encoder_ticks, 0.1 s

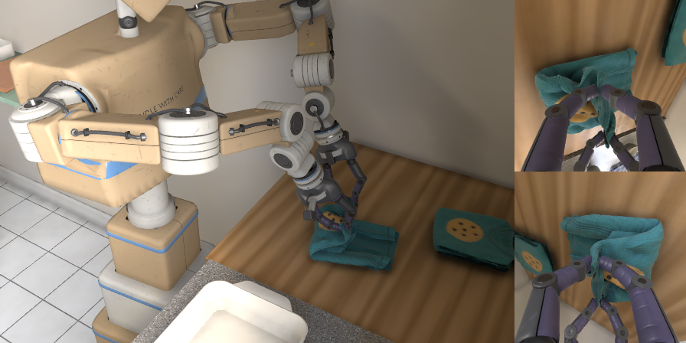R joints 101 2 -106 80 -57 -9 -17, 508 -2 986, 41 25 -88, -90 -5 -44, 1, tips 0 -14 146, 0 3 146. L joints 105 11 -110 93 -62 -12 -7, 501 100 986, 43 -10 -90, 90 5 43, 0, tips 0 8 146, 0 -7 147. Torso joints 543. Base. Camera 693 -826 1720, -34 74 -58, 91 42 0
3193,2068,841,2960,1401,1942,1855,1,0,-14,146,0,3,146,3245,2178,794,3106,1339,1917,1964,0,0,8,146,0,-7,147,543,0,0,2048

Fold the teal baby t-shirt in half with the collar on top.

3188,2061,835,2934,1412,1937,1841,0,0,19,126,0,-40,109,3238,2175,788,3084,1354,1906,1943,0,0,-26,122,0,39,109,543,0,0,2048
